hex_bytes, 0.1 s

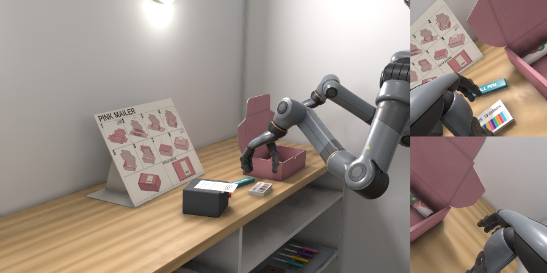R 391 437 2101, -3 100 2, -92 -4 40, 96, tips 17 -13 122, 29 106 123, 6 107 125, -18 107 121. L 197 479 1668, 8 100 -4, 92 -9 -39, 68, tips 17 -4 123, 27 -89 125, 6 -89 124, -16 -89 121. Base. Camera 1406, 0 22 98, 100 -2 0

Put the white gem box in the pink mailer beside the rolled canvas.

8008008008008008000008008008008008008008008008008008008007F67F48D98008008004B8800800800800800800800800800800800800800800800
